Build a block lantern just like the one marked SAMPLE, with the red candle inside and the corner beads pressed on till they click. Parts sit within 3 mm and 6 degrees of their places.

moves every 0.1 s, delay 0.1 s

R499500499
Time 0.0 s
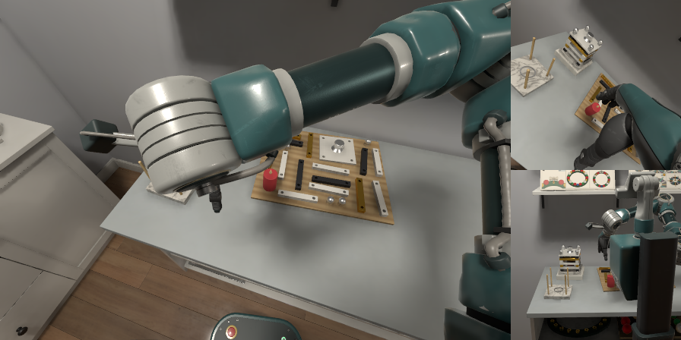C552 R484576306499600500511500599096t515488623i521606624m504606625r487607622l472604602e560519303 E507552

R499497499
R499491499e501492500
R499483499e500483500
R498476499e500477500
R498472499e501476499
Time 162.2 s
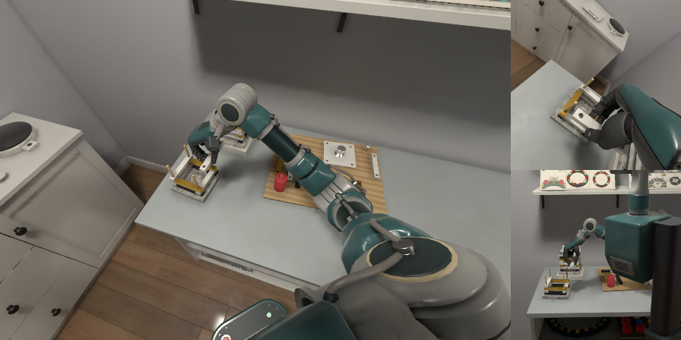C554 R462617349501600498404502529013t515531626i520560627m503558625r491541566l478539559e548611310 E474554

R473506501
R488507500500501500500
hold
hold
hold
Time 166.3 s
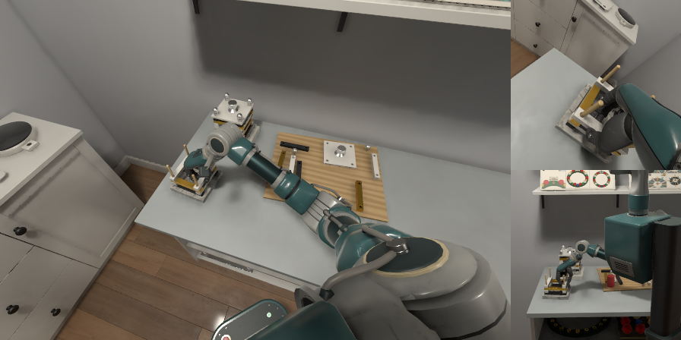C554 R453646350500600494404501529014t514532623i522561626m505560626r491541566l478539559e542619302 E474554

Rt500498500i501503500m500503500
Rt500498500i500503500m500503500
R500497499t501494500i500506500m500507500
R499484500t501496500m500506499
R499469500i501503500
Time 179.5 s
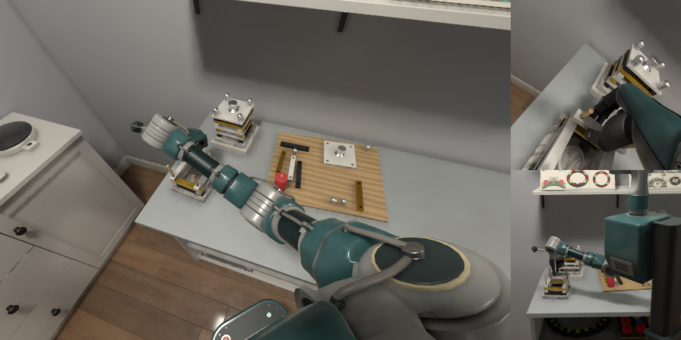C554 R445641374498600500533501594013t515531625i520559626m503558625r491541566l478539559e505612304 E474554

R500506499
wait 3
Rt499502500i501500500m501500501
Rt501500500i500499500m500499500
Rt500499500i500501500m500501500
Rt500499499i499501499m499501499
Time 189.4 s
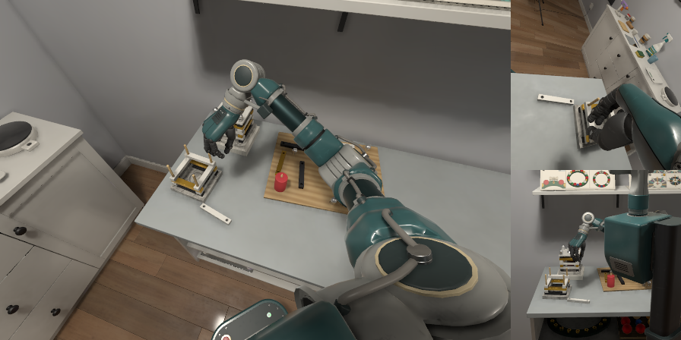C554 R475615353500600500416500446006t513535624i521554625m504558625r491541566l478539559e551598320 E474554

R499500498t502499501i502503500m501501500
R497507492500496500500t502494500i503511500m502507500
R496517482500491500500t502491500i502514500m502510500
R495528470500486500500m501509500
R494535464500483500500
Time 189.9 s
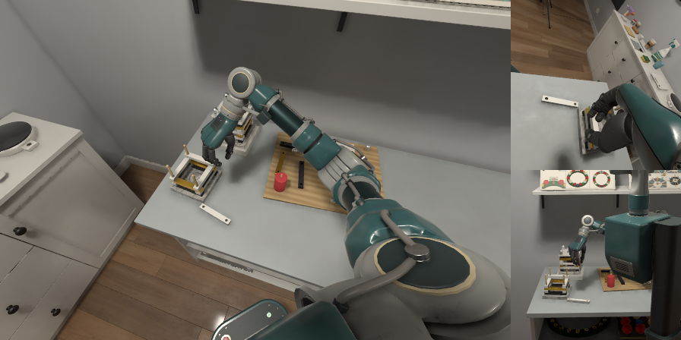C554 R474620348500600500420500439022t515528624i523565625m506565625r491541566l478539559e550599319 E474554

R493540460500481500500
R493541460500480501500
R493542460500480501500
R494543462500481500500
R495540471500486500500
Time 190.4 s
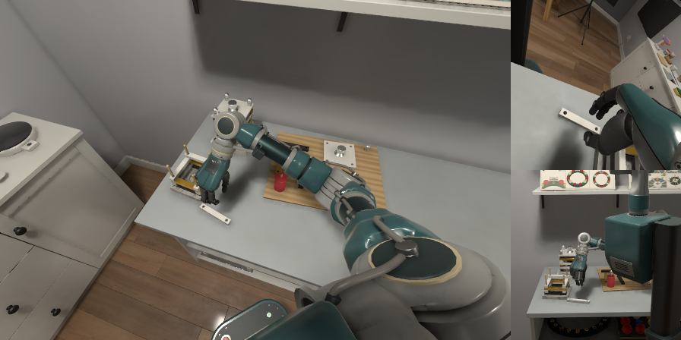C554 R471641329500600500446500416028t515525624i523568625m506568625r491541566l478539559e549608313 E474554

R497534483500492500500
R499522493
R500510497500499500500
hold
hold
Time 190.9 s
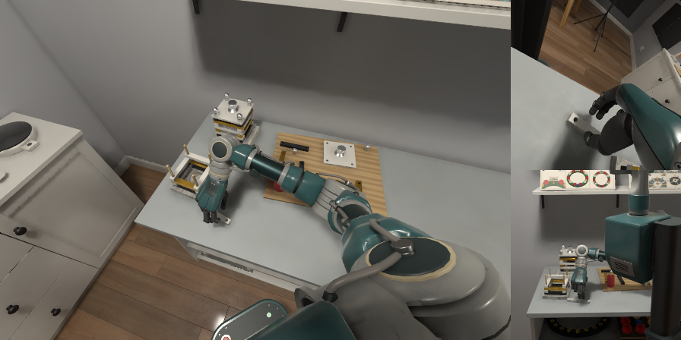C554 R470654323500600500455500411028t515525624i523568625m506568625r491541566l478539559e548613308 E474554

R498507499
R497514499
R498516498
R499513499
hold
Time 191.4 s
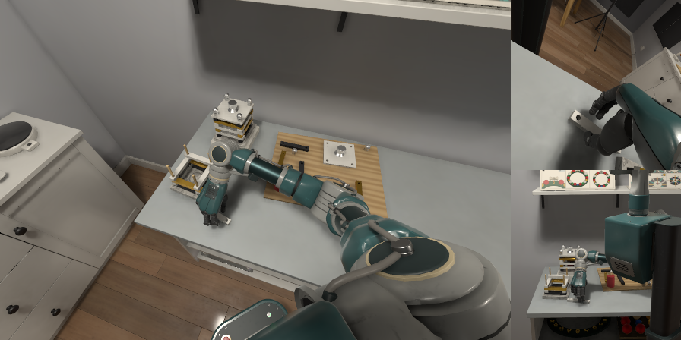C554 R469659323500600500455500411028t515525624i523568625m506568625r491541566l478539559e547614308 E474554

R500502499
hold
hold
R499501499
R499502499
R499502499
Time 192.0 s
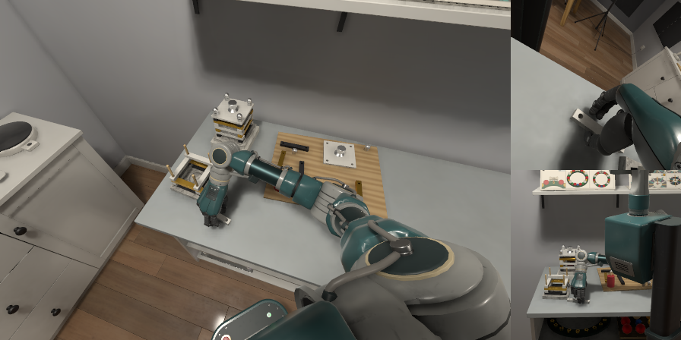C554 R469661324500600500455500411028t515525624i523568625m506568625r491541566l478539559e546615307 E474554

R500502499
R500503498
R500503498
R500503499
R500500499
hold
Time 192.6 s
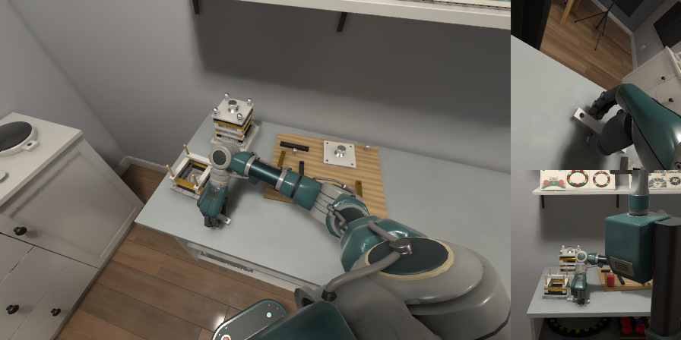C554 R469662324500600500455500411028t515525624i523568625m506569625r491541566l478539559e546615307 E474554

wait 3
Rt499500500
hold
R499498499
hold
R499498499
hold
hold
Rt501501500m499500500
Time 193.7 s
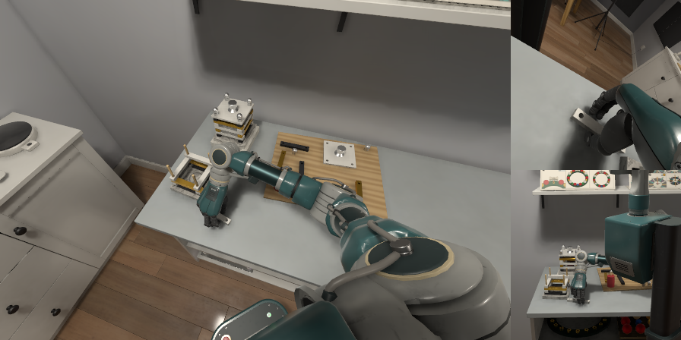C554 R469661324500600500455500411028t514525624i523568625m506569625r491541566l478539559e546615307 E474554

Rt501509500i498493500m498491500
hold
Ri498493500m499491500
Ri499494500
Rt501505500i499492500m500494499
Rt501508499m500493498
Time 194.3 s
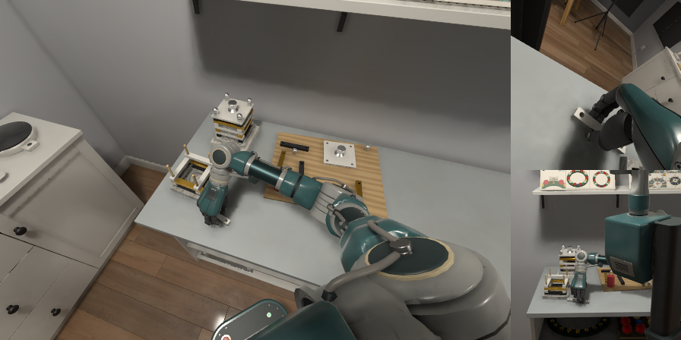C554 R469661324500600500455500411015t515531625i521562626m504560626r491541566l478539559e546615307 E474554

Rt501511498i499491498m500492497
Rt501514497i500489497
Rt501517495i500490496m500493496
Rt502520493i500493497
hold
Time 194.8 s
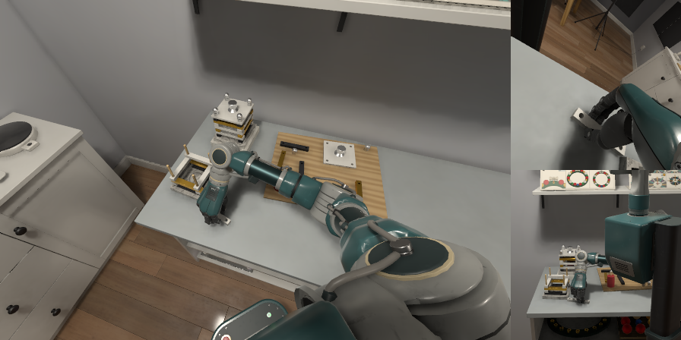C554 R469661324500600500455500411013t516531626i521559627m504558626r491541566l478539559e546615307 E474554

hold
R500484498
R499468499
R498452500
R498445500
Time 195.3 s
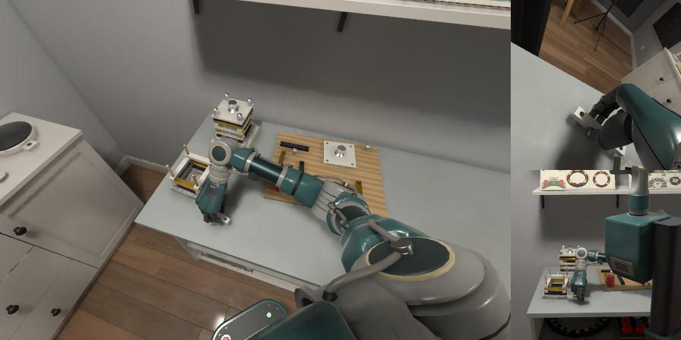C554 R469655324500600500455500411013t516533625i521561626m503559625r491541566l478539559e547613308 E474554

R495441503e496479521
R491443507500498500500e491470527
R482449515500496499500e481463532
R474456522500495499500e471459532
R466464528500493499500e461457528
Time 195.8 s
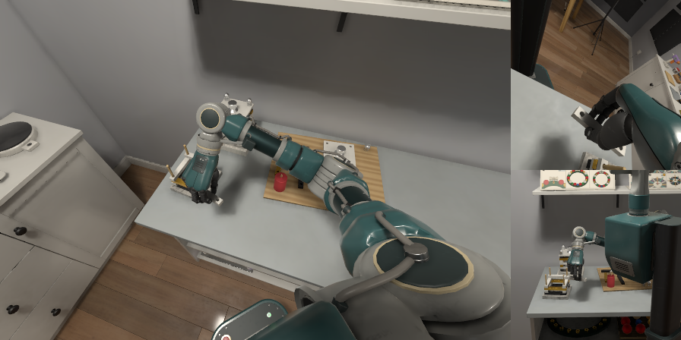C554 R465627327500600501457501410013t516533625i521562626m503559625r491541566l478539559e543601320 E474554

R463469531500492500500e455455523
R461477533500492500500e448459515
R463485532501493499500e446465507
R475504521501495499500
R488519509501497500500
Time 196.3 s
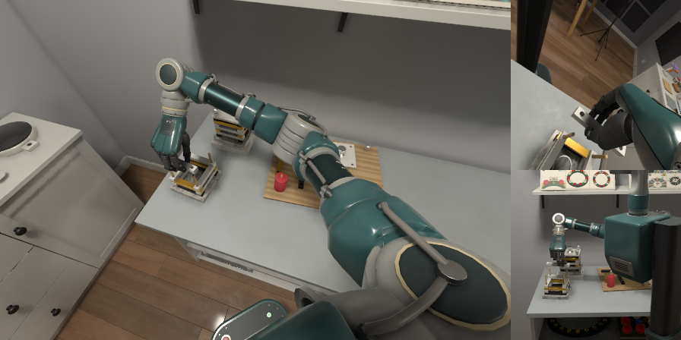C554 R447613343501600500469500405013t516533625i521562626m503559625r491541566l478539559e519580330 E474554

R498519501
hold
hold
hold
hold
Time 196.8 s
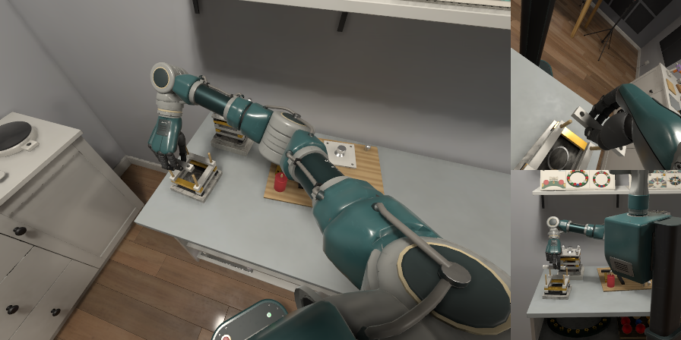C554 R444618346501600500472500404013t516533625i521562626m503559625r491541566l478539559e515580329 E474554

hold
R500504499499499500500
R501509499498497500500
R501513499498497500500
R501514500498497500500e494499498
R501513500499498500500e495497500
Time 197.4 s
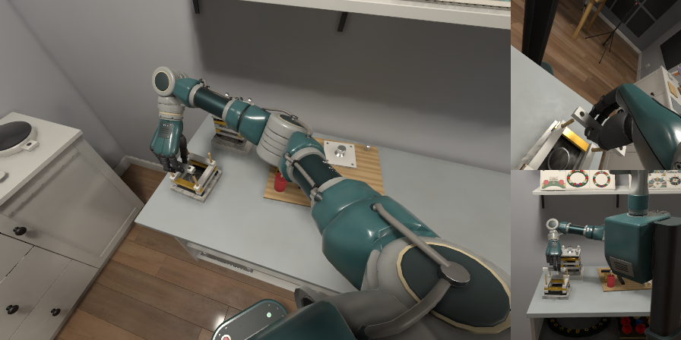C554 R444621346501600498475498403013t516533625i521562626m503559625r491541566l478539559e513581328 E474554

R500511500e497497500
R500509498
R501506498
R500505498
R500505499
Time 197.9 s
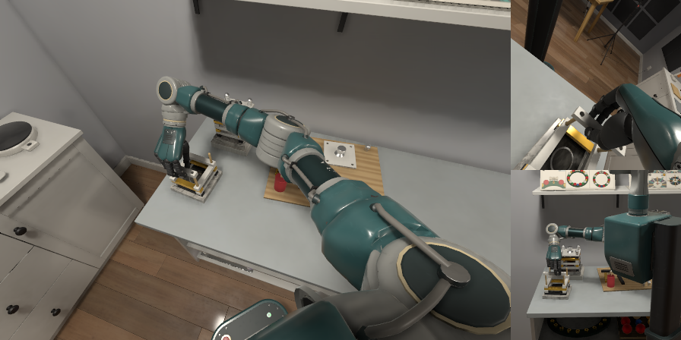C554 R445627346501600497476497403013t516533625i521562626m503559625r491541566l478539559e513581328 E474554

hold
hold
hold
R500506498
R500512498
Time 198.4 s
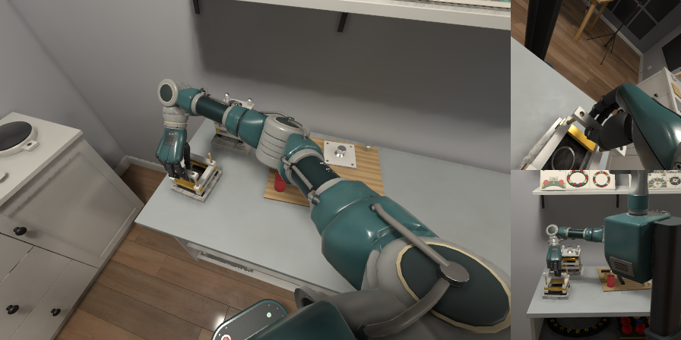C554 R445629346501600497476497403013t516533625i521562626m503559625r491541566l478539559e513582327 E474554

R500517498
R500518498
R500519498
R500518498
R501515498
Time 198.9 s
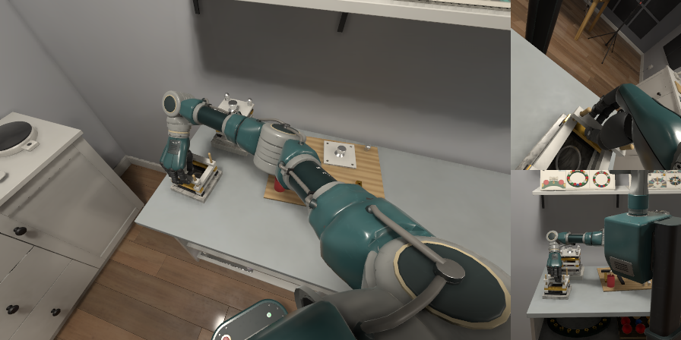C554 R445638346501600497476497403013t516533625i521562626m503559625r491541566l478539559e511585326 E474554

R501511498
R500506499
Rt498502500i500495499m501499500
R500500498t498503499i500492497m502499499
Rt498504499i500489496m502498499
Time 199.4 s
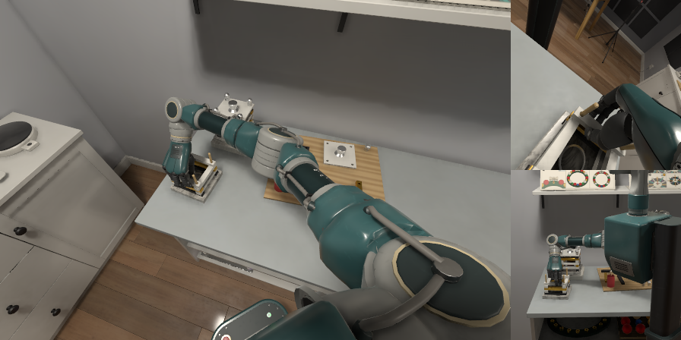C554 R445642347501600497476497403014t516532625i521562627m504559626r491541566l478539559e510586325 E474554

Ri500492497m501498499
Rt500502500i500498500m499500501
R501500499500499500500t500501500i499502501m499501501
Rt500499500i499503501m499502501
Rt500498500i499502500m499502500
Rt500497500i500503500m499503500
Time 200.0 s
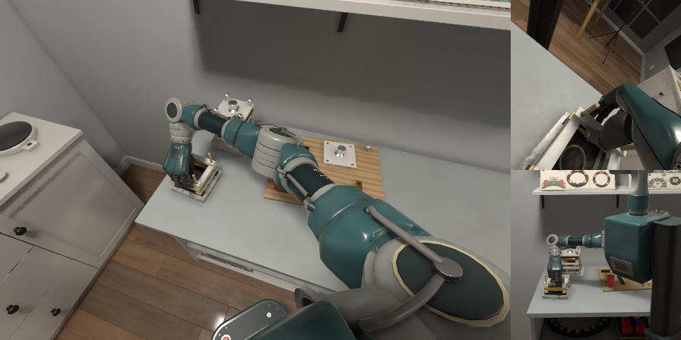C554 R445642346501600497477497403017t515530625i521563627m504561626r491541566l478539559e510586325 E474554

Rt500495499i500505499m500505499
Rt500492499i501509499m501510499
Rt500488499i502513499m502515499
Rt500486500i502515500m502516500
Ri502510500
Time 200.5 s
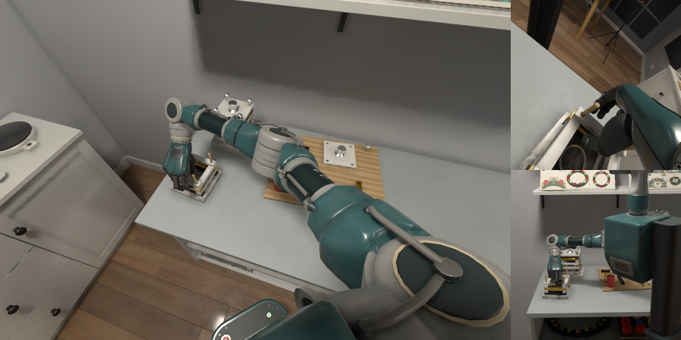C554 R445642346501600497477497403040t515519624i522575626m505574625r491541566l478539559e510586325 E474554

hold
Rm501502500
hold
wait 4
R500497499
R500484499
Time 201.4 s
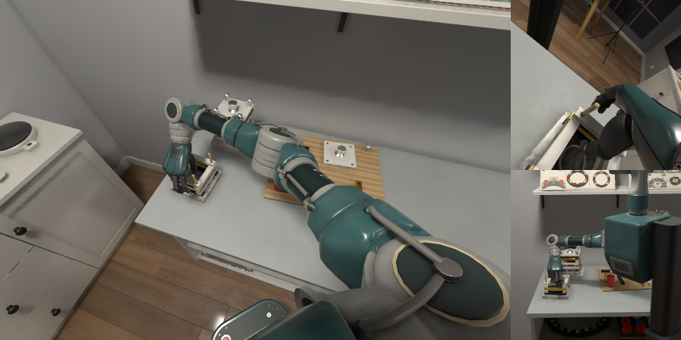C554 R445642346501600497477497403056t515511625i523582626m506582625r491541566l478539559e510586325 E474554

R500468499
R502454499500501500500e510483510
R508451499500504500500e518483512
R527464501501510500500
R545484503501515500500
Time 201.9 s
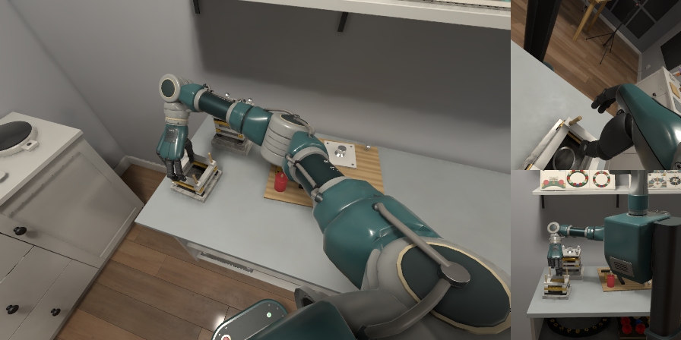C554 R447623347501600497473498404056t515511625i523582626m506582625r491541566l478539559e515581328 E474554

R557498504501518500500
R559503504501519500500
R558505504501519500500
R557506504500519500500e565500486
R557507504500519500500
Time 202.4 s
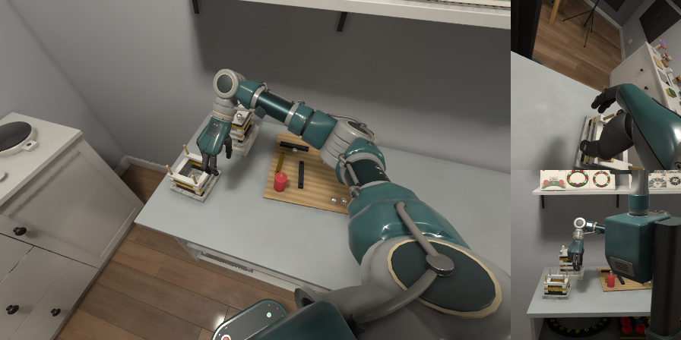C554 R476623349500600500444500417056t515511625i524582626m506582625r491541566l478539559e549585327 E474554

R558509504500519499500
R557510503500519500500
R557510504500519500500
R557510504500519500500
R553512504500517499500
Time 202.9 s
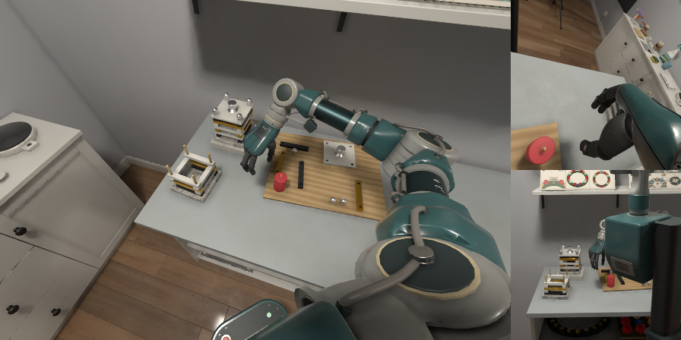C554 R505628352500600500419500441056t515511625i524582626m506582625r491541566l478539559e579582316 E474554

R539518502500512499500
R522522500501507500500
R508516499
R502506499500501500500
hold
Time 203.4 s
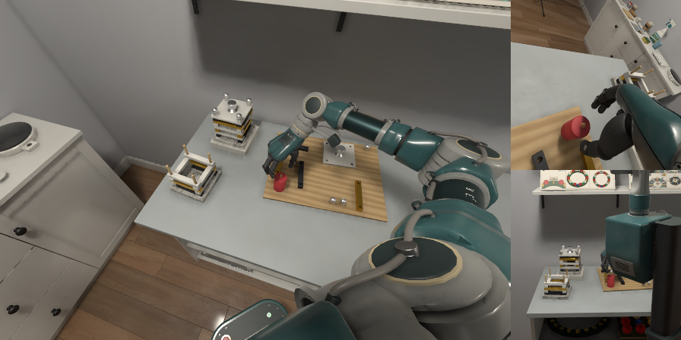C554 R519636353500600500411500454056t515511625i524582626m506582625r491541566l478539559e592578307 E474554

hold
R500510496e500500500
R500519494
R500523494
R500519496
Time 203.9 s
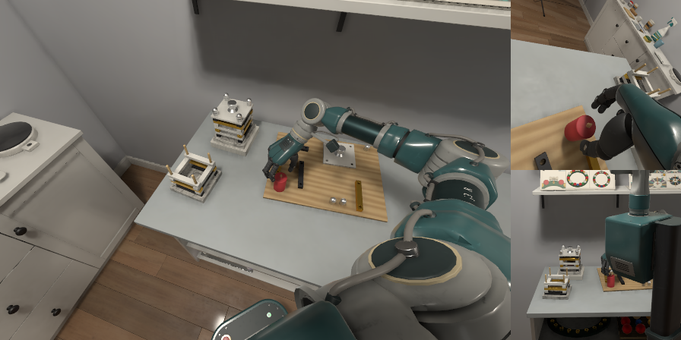C554 R519641352500600500411500455056t515511625i524582626m506582625r491541566l478539559e592578307 E474554

R500511498
hold
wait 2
Rt501511500i498487500m498489500
hold
Ri498488500m498489500
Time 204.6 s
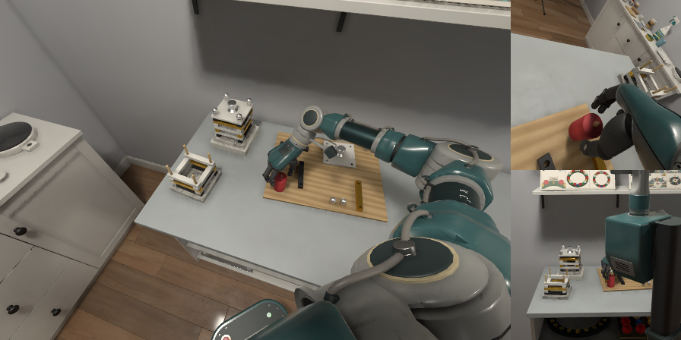C554 R519645352500600500411500455053t516513625i523580626m506580626r491541566l478539559e591580306 E474554

Rm499494500
Rt501507499i499493498m499494499
Ri499491498m500492499
Ri499491497m500491498
Ri499490497m501491498
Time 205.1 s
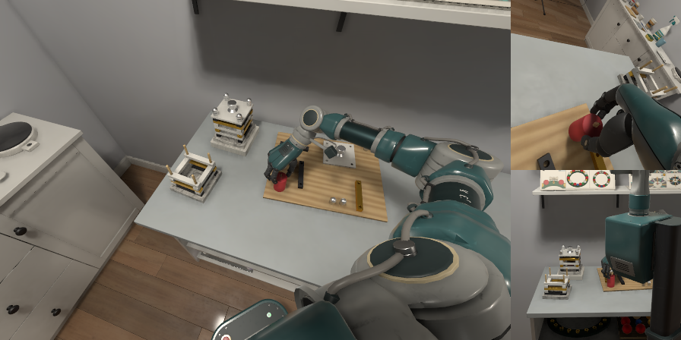C554 R519645352500600500411500455037t517518625i521570626m503569626r491541566l478539559e591580306 E474554

Rm501493497
Rm502495497
hold
hold
R498485499
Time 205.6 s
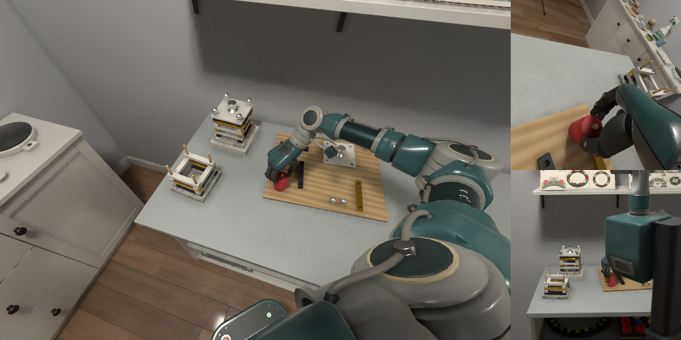C554 R519645352500600500411500455037t517515625i520567624m505566624r491541566l478539559e591580306 E474554

R493471500500502500500
R480463501501506500500
R467464503501510500500
R455469504500514500500
R450474504500516500500
